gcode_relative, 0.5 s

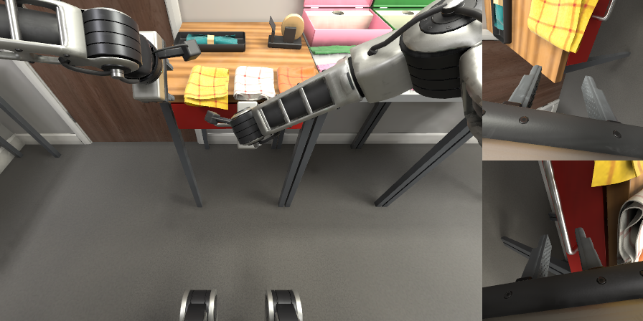R 578 -14 748, 75 0 -67, 67 1 75, 34. L 548 165 903, 71 1 -71, -71 -1 -71, 56. Base. Head 0 52. Camera 115 0 1173, 62 0 -79, 0 -100 0

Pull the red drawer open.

T1 G91 G1 X23.2 Y0.3 Z-20.9
